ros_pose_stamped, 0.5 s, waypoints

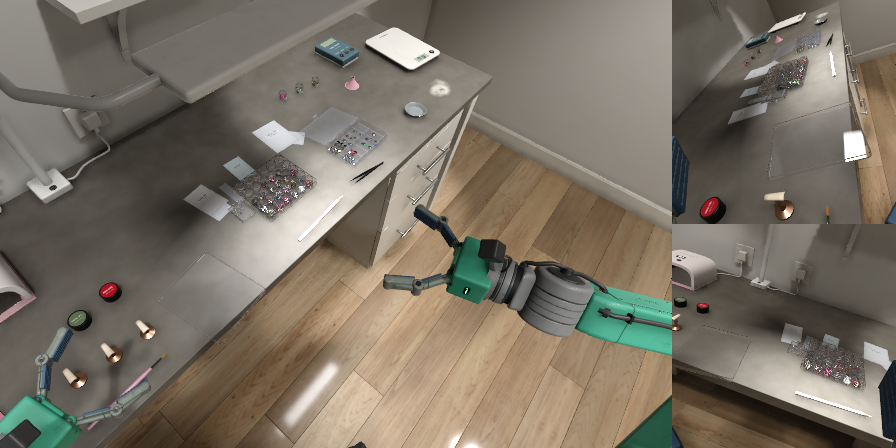R 426 -242 267, 76 65 -7, 65 -76 1, 116. L 457 193 180, 63 -77 -7, -77 -61 -19, 116. Base. Camera 185 -2 749, 52 -28 -81, -40 -91 6
right_pose: {position: {x: 0.4260, y: -0.2416, z: 0.2670}, orientation: {x: -0.685, y: -0.258, z: -0.641, w: 0.232}}
right_gripper: {position: 0.1160}
left_pose: {position: {x: 0.4568, y: 0.1930, z: 0.1798}, orientation: {x: 0.629, y: -0.374, z: 0.641, w: 0.233}}
left_gripper: {position: 0.1160}
base: {forward: 0.0000, left: 0.0000, turn_left: 0.000}

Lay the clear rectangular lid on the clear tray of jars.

right_pose: {position: {x: 0.4260, y: -0.2387, z: 0.2669}, orientation: {x: -0.685, y: -0.258, z: -0.641, w: 0.233}}
left_pose: {position: {x: 0.4568, y: 0.1951, z: 0.1789}, orientation: {x: 0.629, y: -0.374, z: 0.641, w: 0.233}}
base: {forward: 0.0100, left: -0.0332, turn_left: 0.029}
